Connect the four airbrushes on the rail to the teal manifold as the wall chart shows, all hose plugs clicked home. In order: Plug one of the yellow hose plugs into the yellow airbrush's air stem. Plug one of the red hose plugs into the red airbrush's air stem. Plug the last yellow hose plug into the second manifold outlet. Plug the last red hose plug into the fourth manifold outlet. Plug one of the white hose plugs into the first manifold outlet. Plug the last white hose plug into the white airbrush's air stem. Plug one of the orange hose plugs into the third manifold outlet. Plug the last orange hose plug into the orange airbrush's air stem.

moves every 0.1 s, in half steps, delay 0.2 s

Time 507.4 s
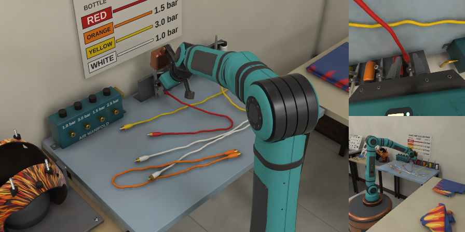C539 R488736581462582542425500434032

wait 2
R505476491
R506452484501496501500
R498432466501476501500
R482432449501454501500
R461452437501430501500
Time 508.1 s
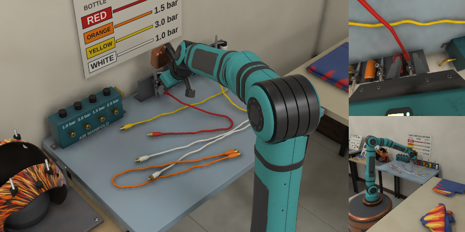C539 R488734580462583542426500433032

R444474432500414503500
R434490432501406504500
R431496430500404504500
R431498427499402504500
R432500426499402504500
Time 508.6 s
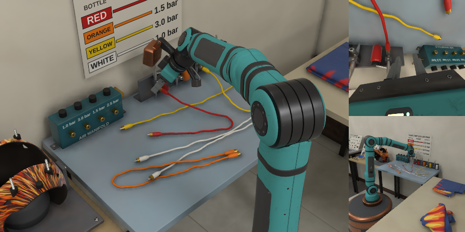C539 R480725568446582520466500406032

R431516428498404504500
R435534432498408504500
R450558448497428503500
R467570464497452503500
R484556478
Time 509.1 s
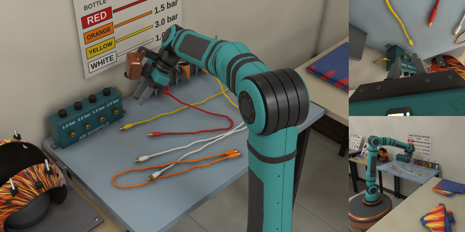C539 R466727553445581480535501406032

R494532490
hold
R499504497
hold
hold
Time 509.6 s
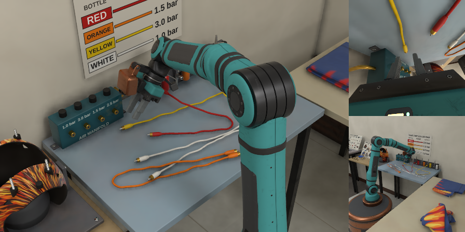C539 R462737548449580468554501416032

R501498498
hold
R495504497499500502500
R487514491498504503500
R479526489497508505500
R475536487497510505500
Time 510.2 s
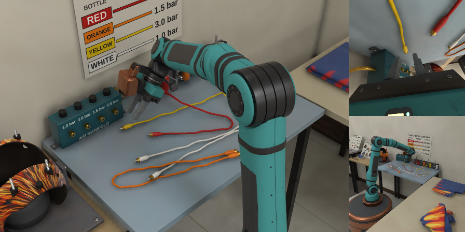C539 R461738548449579467554500416032

R480538487497510505500
R487538490
R494528494
R497514496
hold
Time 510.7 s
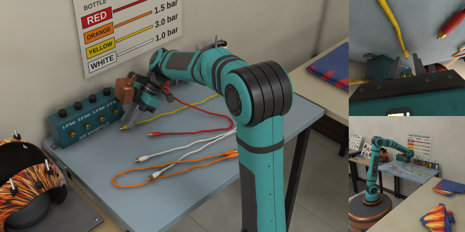C539 R457745546444577469549500413032

hold
R501498498500500500468
hold
hold
hold
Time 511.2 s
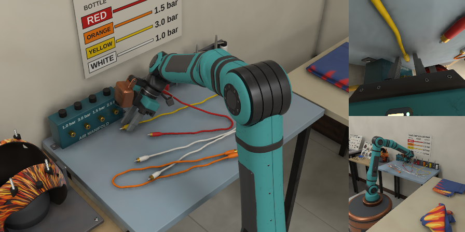C539 R457747546444577469549500413026

R501490498
R503478499
R506462501
R510448503
R510444503
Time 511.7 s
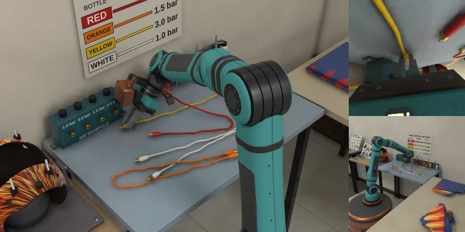C539 R457746546444577469549500413012

R509448505
R506462501
hold
hold
hold
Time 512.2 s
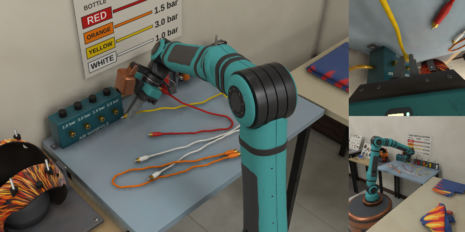C539 R459736547444577469549500413012

R501496498
hold
R497496496
R485496482500506500500
R466494463500512500500
R441492433502528501500
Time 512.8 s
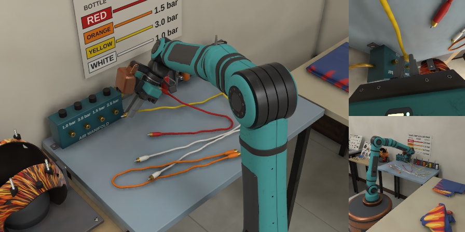C539 R459735547444577469549500413012

R422492412502544501500
R419494409502566501500
R428496421501582503500
R445498443501590502500
R463498462502592502500
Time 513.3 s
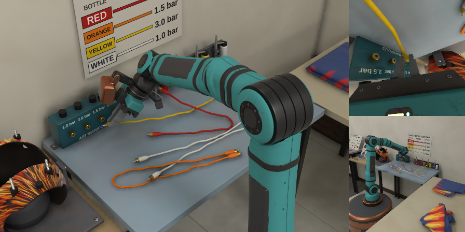C539 R445735533438577487521500402012

R476500478502584502500
R484500486502574502500
R486502493501564502500
R489502498501556502500
R489502501501552502500
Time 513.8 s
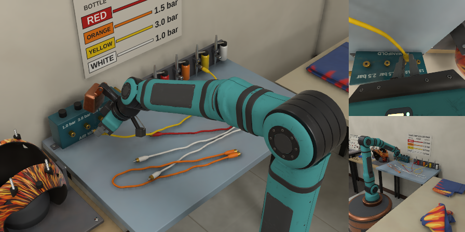C539 R438735526442577526460500408012

R490502503503548501500
R491502504501544502500
R494500505501532502500
R497500503501520501500
hold
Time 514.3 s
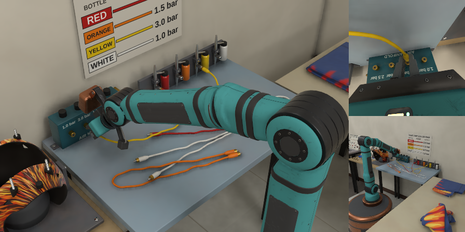C539 R435736526454576545430500429012

R501498499500504500500
hold
hold
hold
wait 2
R497498506
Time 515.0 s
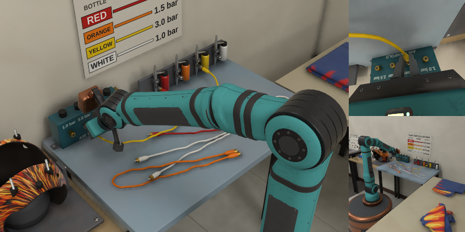C539 R435737527457576548426500433012

R492498512499500499500
R488498516
R487498515
R488496513
R488498513
R488498513
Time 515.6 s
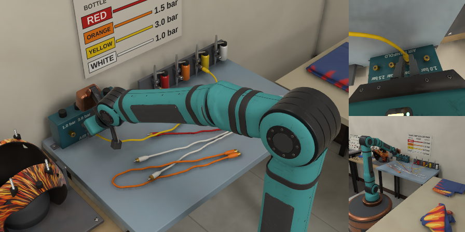C539 R433737529457577548426500433012

R487498515
hold
hold
R499498501
R504498496
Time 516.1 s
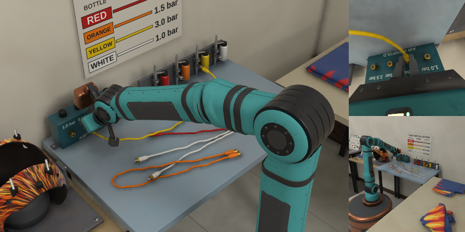C539 R432737531458578547425500433012

hold
hold
hold
R504498496500500500520
hold
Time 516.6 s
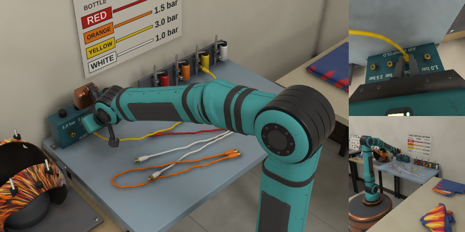C539 R432737531457577548426500433012

hold
hold
hold
hold
hold
hold
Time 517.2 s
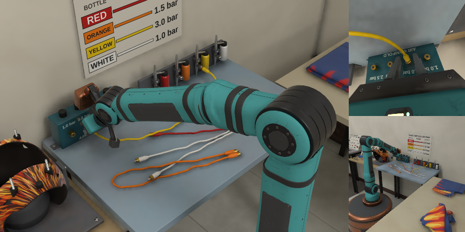C539 R432737531457577548426500433032

hold
R503496500
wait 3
R505476494500500500490
R514452491500498500500
R542428489500488500500
R572424492499476499500
R595442501499466499500
R599470509499460499500
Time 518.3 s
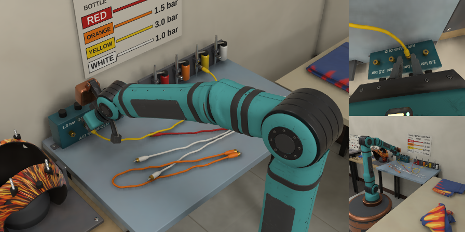C539 R434731530456577547427500432022

R601490514499456499500
R608496517499452498500
R616496517499448498500
R628498518499442498500
R638500520499438498500
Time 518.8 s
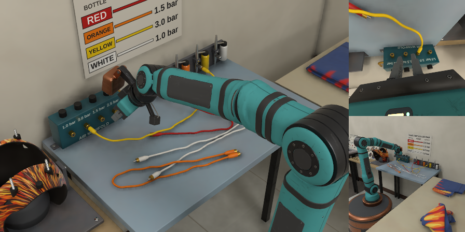C539 R456724532446578531450500414022

R643512522499436496500
R643534523499436496500
R623556519499446496500
R587574511500462496500
R550570504500478496500
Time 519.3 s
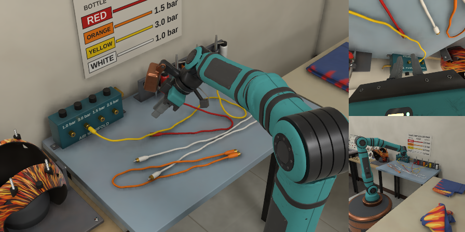C539 R485725536438579505492500400022

R522550499
R508526499
R502508498
hold
hold
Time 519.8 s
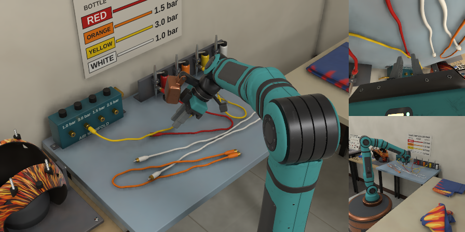C539 R496738538439579494510500400022

hold
hold
hold
R498498498
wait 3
R503516494
R505534494500502500500
R505546494
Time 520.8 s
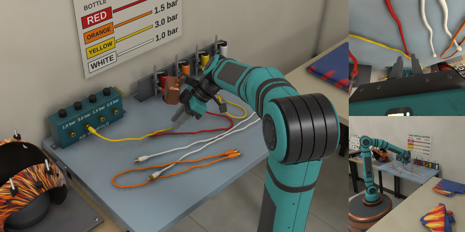C539 R496738538440580494510500400022

R500544496
R484532495
R468516495
R458506494
R454500494
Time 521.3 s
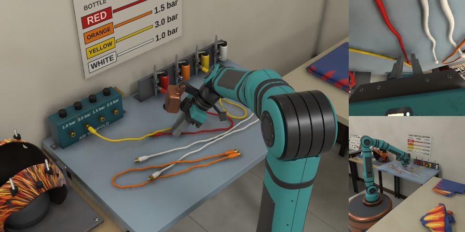C539 R496746537440580494509500400022

R452498496
R452496496
R452496496
R454496494
R466498497
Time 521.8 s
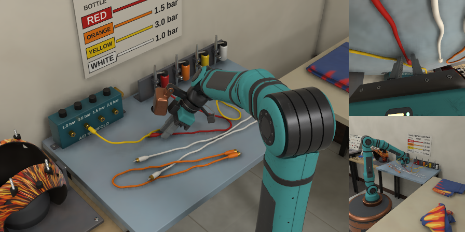C539 R486747537440580494509500400022

R480498496
hold
hold
hold
hold
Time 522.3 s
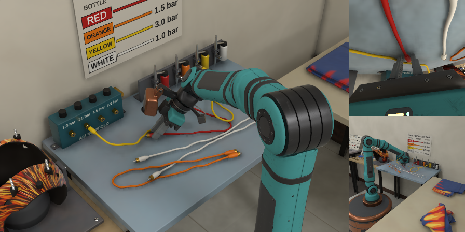C539 R480747536440580494509500400022

R492498495500498500500
R489498493500494500477
R489498493
hold
hold
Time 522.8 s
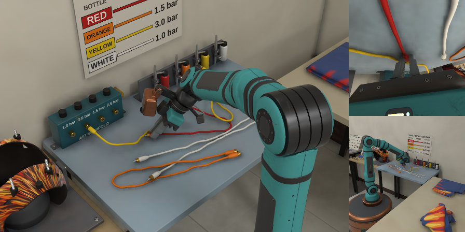C539 R478747536440580493511500401013

R502496496
R518494500
R534488502
R544466503
R542444503
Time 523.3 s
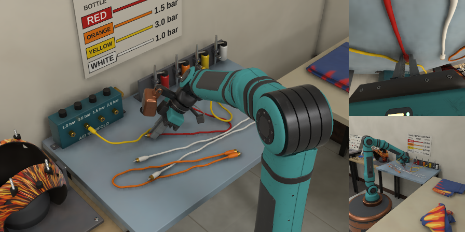C539 R479747536440580493512500401012

R530432501
R518438500
R506460499
R502480498
hold
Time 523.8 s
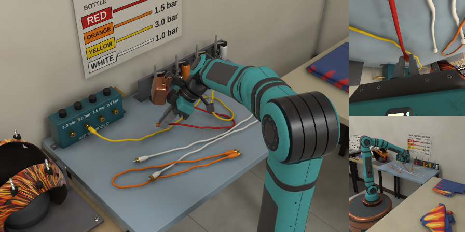C539 R486736536440580493512500401012

hold
hold
R488496499502510500500
R472494499502524500500
R450492497502546500500
R436490498502562500500
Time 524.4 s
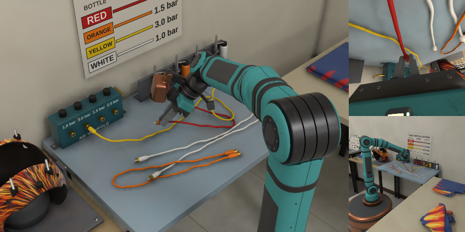C539 R486735537440580494510500401012

R426490501500572500500
R424492504502574500500
R428498508500572500500
R432502512502566499500
R437502521503562501500
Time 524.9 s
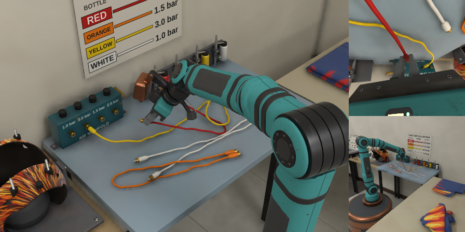C539 R473734537444581519468500405012

R438506529503554501500
R443508537501544502500
R458508531501528502500
R476504518501516501500
hold
